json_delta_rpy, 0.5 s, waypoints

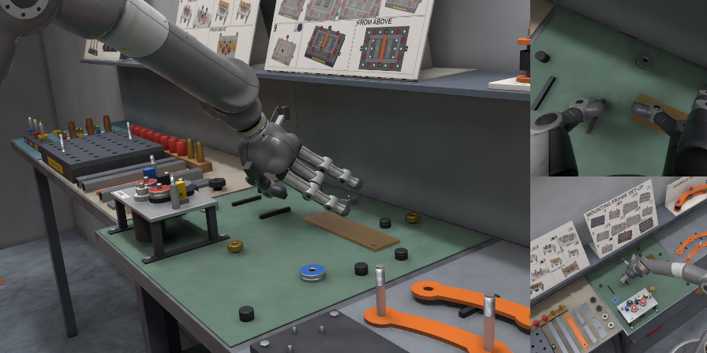R 751 -124 38, 55 -5 -84, -1 -100 6, 40, tips 0 -33 158, 30 125 157, 0 30 160, -30 122 159. Base. Camera -132 -750 388, 76 60 -27, 60 -80 -9

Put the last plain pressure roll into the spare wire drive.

{"arm": {"position": {"x": 82.0, "y": -51.7, "z": -2.6}, "rotation": {"roll": -2.2, "pitch": -7.8, "yaw": -23.7}, "thumb": {"thumb_x": 0.0, "thumb_y": 0.1, "thumb_z": 0.1}, "index": {"index_x": 0.0, "index_y": 0.0, "index_z": 0.1}, "middle": {"middle_x": 0.0, "middle_y": 0.1, "middle_z": -0.1}, "ring": {"ring_x": 0.0, "ring_y": 3.3, "ring_z": -3.2}}, "base": {"forward": 0.0, "left": 0.1, "turn_left": 0.0}}
